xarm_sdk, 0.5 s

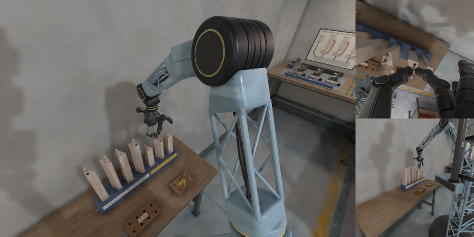R 675 225 274, 4 -5 -100, 82 -56 6, 4, tips 0 -17 176, 30 110 168, 0 10 179, -30 111 168. Base. Camera 23 193 908, 77 -10 -64, -13 -99 0
arm.set_servo_cartesian([675.1, 225.3, 273.7, 176.5, 0.8, 55.7])
arm.set_gripper_position(20)
arm.move_thumb(0.0, -16.6, 176.3)
arm.move_index(30.3, 110.4, 168.1)
arm.move_middle(0.0, 10.3, 178.7)
arm.move_ring(-30.3, 110.6, 167.5)
base.move(0.0, 0.0, 0.0)

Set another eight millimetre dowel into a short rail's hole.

arm.set_servo_cartesian([679.9, 221.8, 259.5, 180.1, 2.6, 55.8])
arm.set_gripper_position(0)
arm.move_thumb(0.0, -12.2, 174.5)
arm.move_index(30.3, 110.4, 168.2)
arm.move_middle(0.0, 3.0, 175.9)
arm.move_ring(-30.3, 110.6, 167.6)
base.move(0.1, 0.0, 0.0)
